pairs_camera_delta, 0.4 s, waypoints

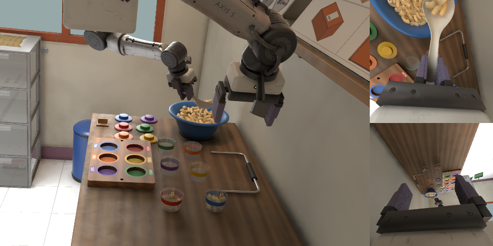R 113 -17 858, -18 74 65, -98 -6 -20, 94. L 8 -106 1660, 27 79 55, 85 8 -52, 18. Base. Camera 775, 13 -91 -39

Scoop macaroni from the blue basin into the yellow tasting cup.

R: position x=+0 y=+0 z=+0 | L: position x=-12 y=+1 z=-6 rotation rx=+9.5 ry=+6.0 rz=+3.7 grip=-18
